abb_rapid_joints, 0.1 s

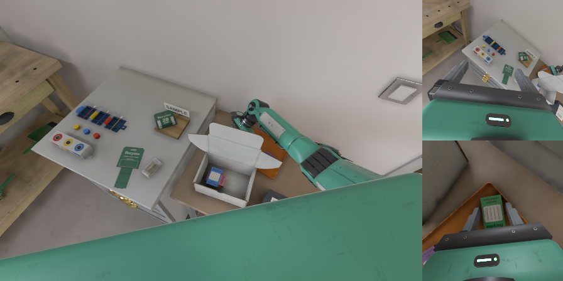R joints 33 20 -33 50 -110 79 -102, 613 -206 22, -14 56 -81, 97 23 0, 59. L joints -18 49 53 138 -108 87 13, 416 480 506, 76 -11 -64, -7 -99 9, 110. Torso joints 880. Base. Head -11 57. Camera 123 -12 837, 53 -11 -84, -20 -98 0
T_ROB_R: MoveAbsJ [33.0,20.0,-33.2,50.2,-109.7,78.6,-101.8], vmax, fine, tool0;
T_ROB_R: g_MoveTo 59.2;
T_ROB_L: MoveAbsJ [-18.1,48.6,53.1,138.2,-108.0,86.7,13.2], vmax, fine, tool0;
T_ROB_L: g_MoveTo 110.0;
Set_torso [879.7];
Set_base [0.0,0.0,0.0];
Set_head [-11.5,57.4];

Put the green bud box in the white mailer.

T_ROB_R: MoveAbsJ [32.8,20.1,-33.1,50.5,-109.8,78.5,-101.2], vmax, fine, tool0;
T_ROB_R: g_MoveTo 56.2;
Set_base [0.0,0.1,0.0];
Set_head [-11.4,57.3];
